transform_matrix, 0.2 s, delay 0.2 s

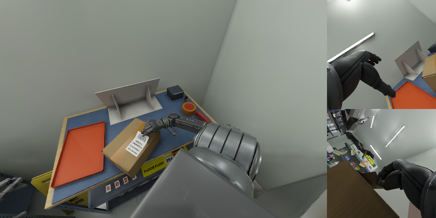R 390 -253 1002, 43 80 -41, -3 47 88, 0, tips 13 37 103, 20 47 105, 5 48 105, -9 36 47, -19 35 43. L 429 149 1142, 50 -60 -63, -42 47 -78, 81, tips 13 11 103, 18 -89 104, 3 -90 105, -11 -90 102, -24 -88 86. Base. Head -51 45. Camera 103 -64 1522, 44 -55 -71, -78 -63 0
right matrix: -0.900 -0.029 0.434 0.390 0.371 0.472 0.800 -0.253 -0.228 0.881 -0.415 1.002; gripper: 0.000; thumb: 0.013 0.037 0.103; index: 0.020 0.047 0.105; middle: 0.005 0.048 0.105; ring: -0.009 0.036 0.047; little: -0.019 0.035 0.043
left matrix: -0.761 -0.417 0.497 0.429 -0.648 0.469 -0.599 0.149 0.016 -0.779 -0.627 1.142; gripper: 0.081; thumb: 0.013 0.011 0.103; index: 0.018 -0.089 0.104; middle: 0.003 -0.090 0.105; ring: -0.011 -0.090 0.102; little: -0.024 -0.088 0.086
base: 0.000 0.000 0.000
head: -0.890 0.785

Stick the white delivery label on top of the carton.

right matrix: -0.947 0.057 0.316 0.392 0.248 0.754 0.608 -0.247 -0.204 0.654 -0.729 1.006; gripper: 0.011; thumb: 0.012 0.027 0.103; index: 0.020 0.054 0.105; middle: 0.005 0.055 0.105; ring: -0.009 0.035 0.048; little: -0.019 0.034 0.044
left matrix: -0.761 -0.417 0.497 0.429 -0.648 0.469 -0.600 0.149 0.017 -0.779 -0.627 1.142; gripper: 0.080; thumb: 0.013 0.011 0.104; index: 0.018 -0.088 0.104; ring: -0.010 -0.090 0.102
head: -0.892 0.784
